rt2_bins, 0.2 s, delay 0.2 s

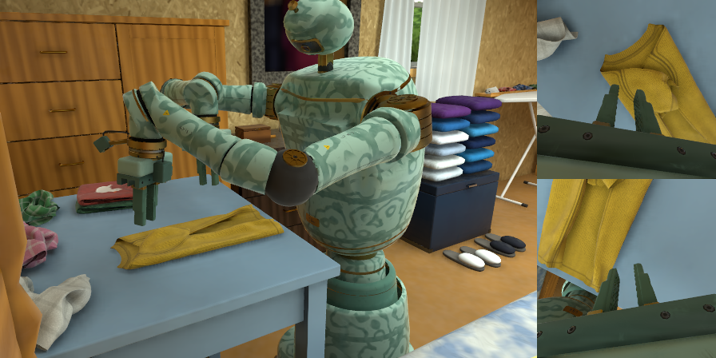R 425 -66 917, 4 12 -99, 66 -75 -6, 22. L 610 69 910, 12 -2 -99, -73 -68 -8, 22. Base. Camera 754 806 1204, -47 -83 -30, -87 50 -1

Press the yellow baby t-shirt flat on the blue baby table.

0 150 124 128 130 124 150 204 134 135 127 124 127 102 203 128 128 128
